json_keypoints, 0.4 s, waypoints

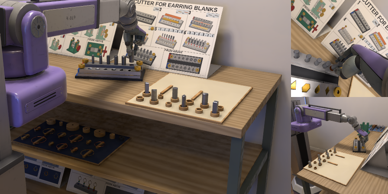R 758 29 90, -3 0 -100, 99 12 -2, 13, tips 15 34 122, 24 61 123, 6 63 123, -8 29 66, -17 31 59. Base. Camera -864 -854 626, 83 42 -37, 45 -89 1
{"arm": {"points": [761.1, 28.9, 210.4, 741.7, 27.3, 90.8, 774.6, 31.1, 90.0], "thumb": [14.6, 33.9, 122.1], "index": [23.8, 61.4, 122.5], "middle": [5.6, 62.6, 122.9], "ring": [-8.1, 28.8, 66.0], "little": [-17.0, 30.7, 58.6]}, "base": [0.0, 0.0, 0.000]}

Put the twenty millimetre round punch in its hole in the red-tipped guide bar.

{"arm": {"points": [763.3, 28.2, 208.0, 748.1, 24.3, 88.6, 766.5, 32.1, 87.7], "thumb": [14.9, 41.6, 119.8], "index": [23.3, 58.2, 121.8], "middle": [5.6, 58.0, 121.0], "ring": [-8.7, 29.0, 63.8], "little": [-16.0, 30.8, 60.3]}}
